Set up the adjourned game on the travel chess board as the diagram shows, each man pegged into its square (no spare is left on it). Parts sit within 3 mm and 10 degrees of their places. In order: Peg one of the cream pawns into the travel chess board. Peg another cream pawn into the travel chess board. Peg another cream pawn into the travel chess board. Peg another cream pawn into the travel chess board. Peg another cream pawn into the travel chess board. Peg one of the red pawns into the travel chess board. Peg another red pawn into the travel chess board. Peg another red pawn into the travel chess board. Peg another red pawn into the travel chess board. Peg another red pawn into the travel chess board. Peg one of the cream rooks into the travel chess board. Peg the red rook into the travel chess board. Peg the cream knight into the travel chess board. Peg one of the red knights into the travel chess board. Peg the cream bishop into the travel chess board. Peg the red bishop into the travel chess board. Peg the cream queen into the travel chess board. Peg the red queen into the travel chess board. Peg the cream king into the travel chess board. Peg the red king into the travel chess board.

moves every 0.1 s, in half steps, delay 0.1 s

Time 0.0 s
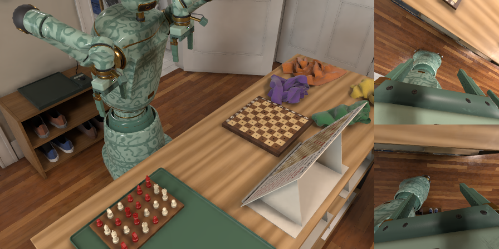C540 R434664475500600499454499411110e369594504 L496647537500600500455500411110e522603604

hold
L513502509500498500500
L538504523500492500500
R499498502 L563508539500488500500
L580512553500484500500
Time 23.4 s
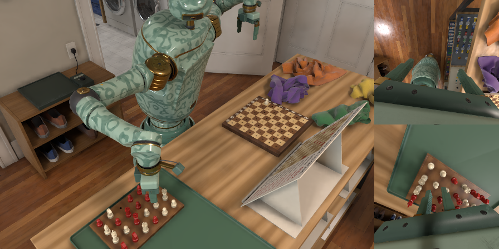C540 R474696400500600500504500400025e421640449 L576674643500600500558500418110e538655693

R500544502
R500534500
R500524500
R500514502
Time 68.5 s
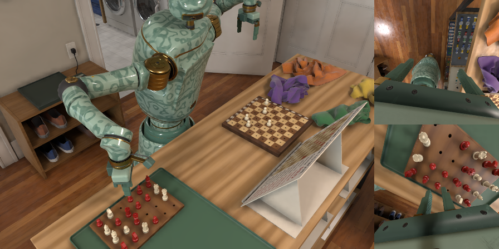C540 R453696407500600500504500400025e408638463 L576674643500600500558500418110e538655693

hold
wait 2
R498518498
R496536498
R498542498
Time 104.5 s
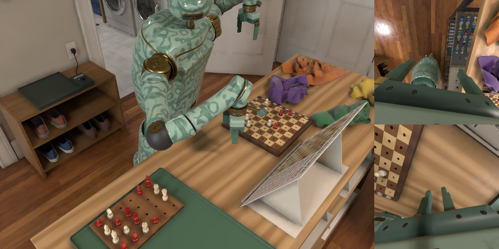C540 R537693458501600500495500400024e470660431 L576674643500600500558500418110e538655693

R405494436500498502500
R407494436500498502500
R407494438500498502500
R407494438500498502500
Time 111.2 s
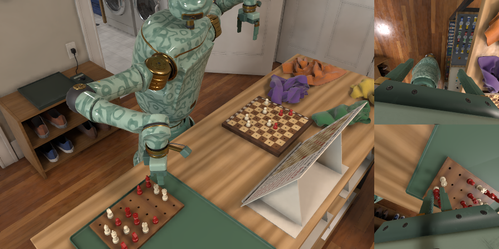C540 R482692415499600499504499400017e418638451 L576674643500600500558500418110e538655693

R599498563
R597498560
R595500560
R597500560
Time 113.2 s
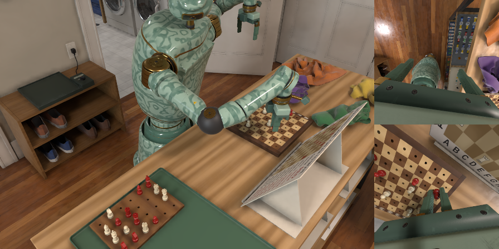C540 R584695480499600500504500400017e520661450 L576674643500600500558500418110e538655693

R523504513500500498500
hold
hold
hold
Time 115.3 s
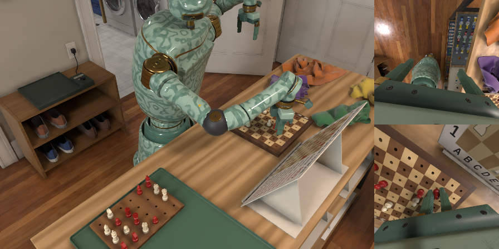C540 R588704482499600500504500400017e524667455 L576674643500600500558500418110e538655693

R498518500
R498512500
R498506500500500500500
hold
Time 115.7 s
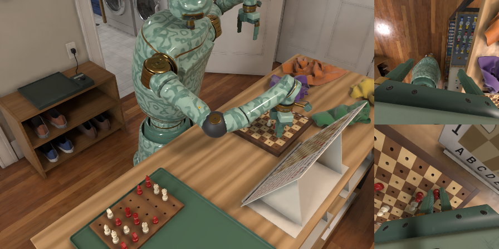C540 R589707482500600500504500400017e524670456 L576674643500600500558500418110e538655693

hold
R498498500500500500510
R498498500500500500508
hold
hold
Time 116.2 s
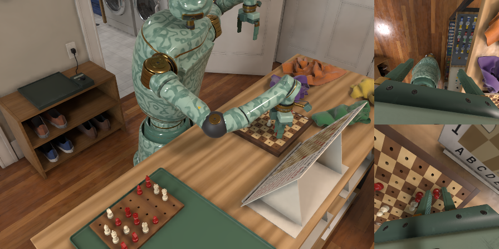C540 R588707482500600500504500400024e524670456 L576674643500600500558500418110e538655693

hold
hold
R498482500
R498466500e504480499
R498464502e506480499
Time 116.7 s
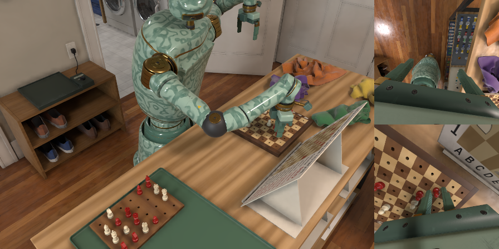C540 R588703482500600500504500400025e524668455 L576674643500600500558500418110e538655693

R496472500
R476478483
R450478468
R427482453
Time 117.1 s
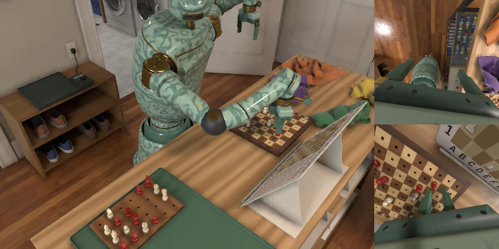C540 R583698479501600500504500400025e520664450 L576674643500600500558500418110e538655693

R416488445
R411490441e414496447
R409490440e411498455
R409492440e406494460
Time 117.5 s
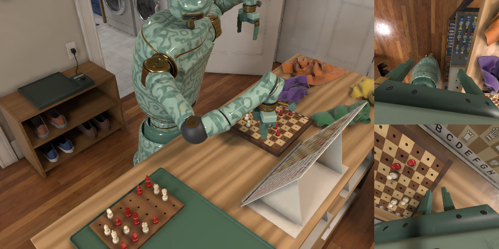C540 R568696468501600500504500400025e507663441 L576674643500600500558500418110e538655693

R409492440e403492466
R409492440e402492474
R409494438
R409494440
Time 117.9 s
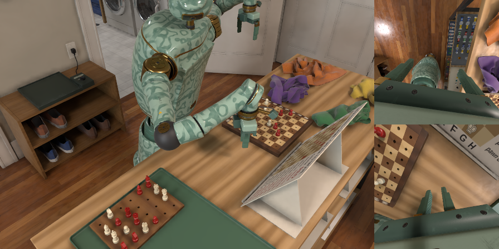C540 R549694455501600500504500400025e486662433 L576674643500600500558500418110e538655693

R409494440
R411494441502500502500
R411496441
R411496441
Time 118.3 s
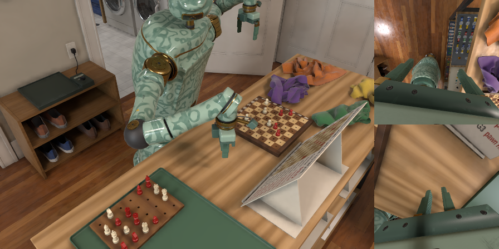C540 R530693442501600500504500400025e463658431 L576674643500600500558500418110e538655693

R411496441
R411496441
R409498440
R411498441
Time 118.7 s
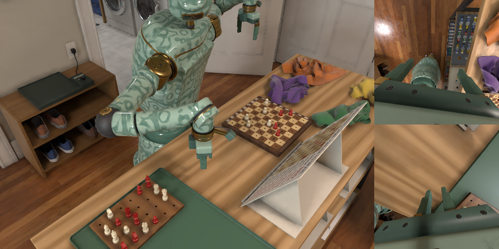C540 R510692429500600500504500400025e442650436 L576674643500600500558500418110e538655693

R411498441
R411498441
R413498441e453476537
R413498441e462486532
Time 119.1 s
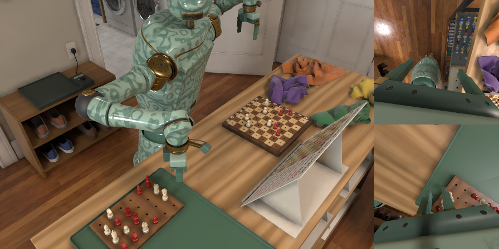C540 R491692415500600500504500400025e427640444 L576674643500600500558500418110e538655693

R411500441e468488528
R411502441e475492523
R411502441e482498516
R413502441e487504510
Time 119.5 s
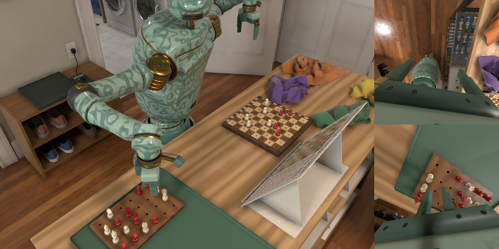C540 R472692402501600500504500400025e419637450 L576674643500600500558500418110e538655693

R413502441
R418504444
R426504450
R440502460
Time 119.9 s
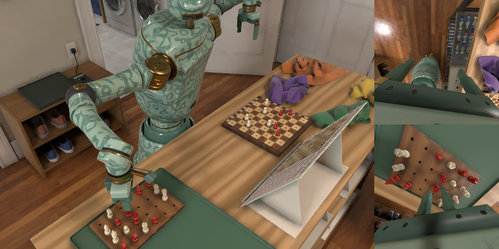C540 R452693388501600501504500400025e418638452 L576674643500600500558500418110e538655693

R459502471
R480500483
R495500495
hold
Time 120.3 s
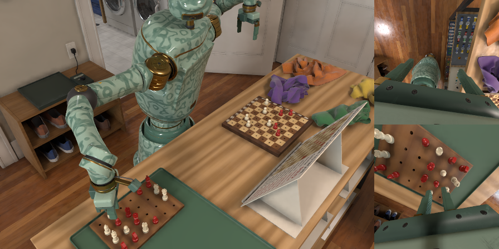C540 R447693384501600500504500400025e418639451 L576674643500600500558500418110e538655693

hold
hold
hold
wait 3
R500522502
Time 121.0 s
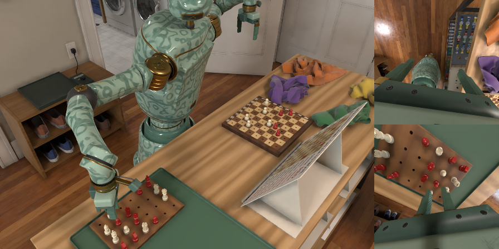C540 R447693384500600500504500400025e418639451 L576674643500600500558500418110e538655693

R502544502
R502554500e500516498
R500550500e500516498
R500538502e500510498
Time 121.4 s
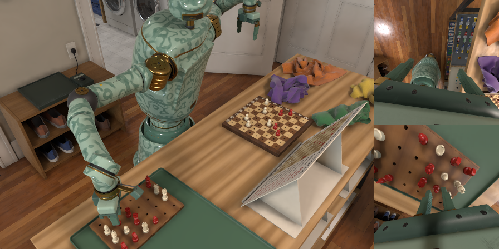C540 R447702384500600500504500400025e418641450 L576674643500600500558500418110e538655693

R498524502
R500514502
R500506500
R500502500
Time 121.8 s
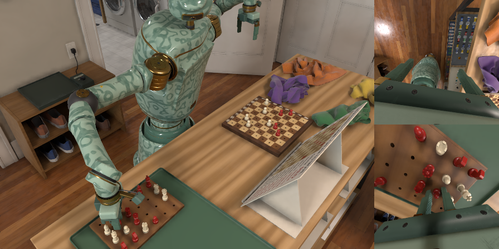C540 R447707385500600500504500400025e419642450 L576674643500600500558500418110e538655693

hold
R500500500500500500476
hold
hold
hold
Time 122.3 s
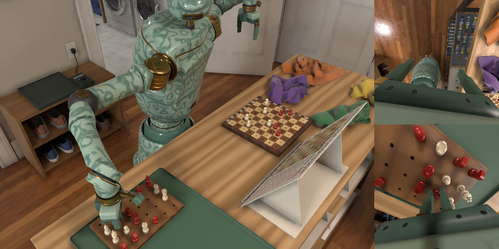C540 R447708384500600500504500400017e419642450 L576674643500600500558500418110e538655693

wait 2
R498486502
R498470502
R500450500
R504436502
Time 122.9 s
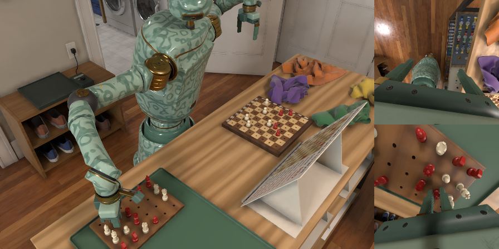C540 R447705385500600500504500400016e418642451 L576674643500600500558500418110e538655693

R524446517
R548466536
R570480551e495492505
R585484561e498494504
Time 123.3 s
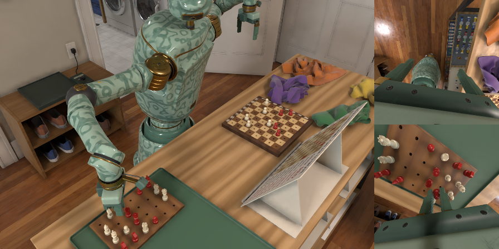C540 R454693390500600499504499400016e417638452 L576674643500600500558500418110e538655693

R591484566e504490499
R590486568e511492491
R590490568e518498484
R591492566e523504479
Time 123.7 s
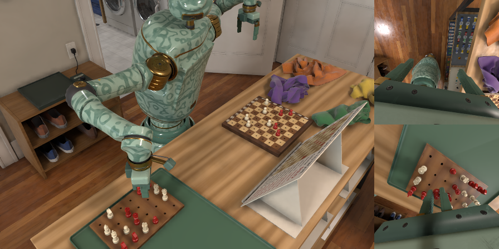C540 R471691402500600499504499400016e418636452 L576674643500600500558500418110e538655693

R592496568
R592500568
R593502566
R591504566
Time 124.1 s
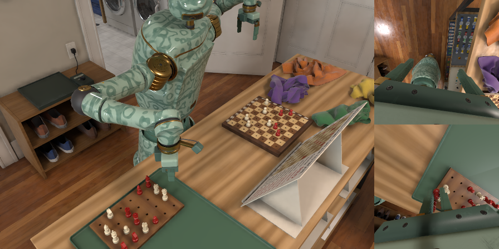C540 R490690416500600499504499400016e424638446 L576674643500600500558500418110e538655693

R591506566
R591504566
R591504566
R591506566500500500500e607568465
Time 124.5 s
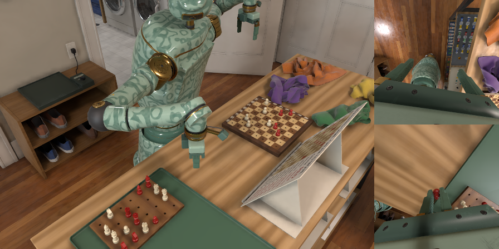C540 R510691431500600500504500400016e439648437 L576674643500600500558500418110e538655693

R591506564
R591506566
R591508566
R591510566e607510499
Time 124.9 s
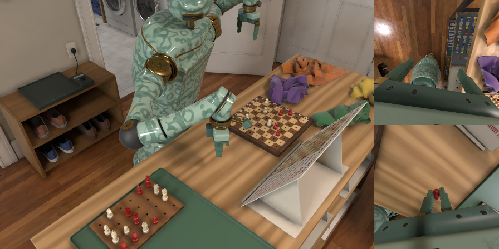C540 R532693447499600500504500400016e468661431 L576674643500600500558500418110e538655693

R589510565
R589510563
R589512563
R589512563
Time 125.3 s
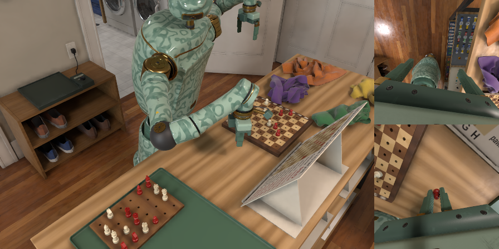C540 R549695459499600500504500400016e486662433 L576674643500600500558500418110e538655693

R585512561e594516536
R578512556e584518539
R561512544e562514534
R540506531e541508525
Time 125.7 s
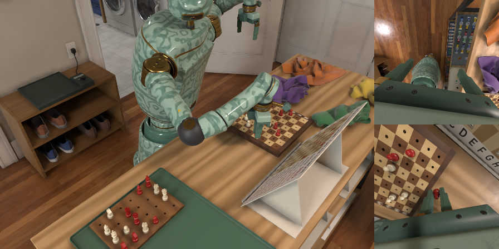C540 R567697473499600500504500400016e506664441 L576674643500600500558500418110e538655693

R520504515
R505502505500500498500
hold
hold
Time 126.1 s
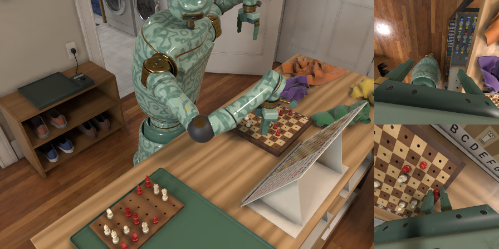C540 R573698477500600500504500400016e512665445 L576674643500600500558500418110e538655693

hold
hold
hold
R500518498
R502534496
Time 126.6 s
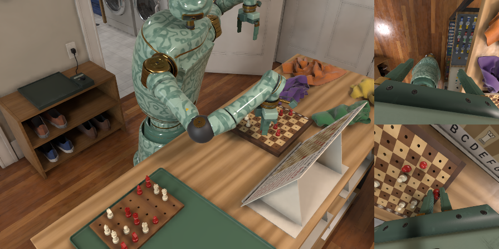C540 R573699477500600500504500400016e512665445 L576674643500600500558500418110e538655693

R502530498
R500520500
R498518502
R498518500
